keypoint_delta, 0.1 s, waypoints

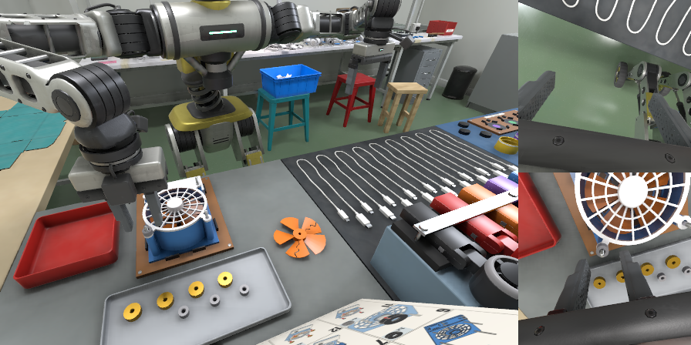R -191 312 283, 0 100 0, 97 0 26, 36. L 318 251 763, 0 100 0, -88 0 -47, 110. Base. Camera 1223, 0 60 80, 100 0 0

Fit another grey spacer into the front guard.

R546502444501500501501499501 L501500499 B500500500
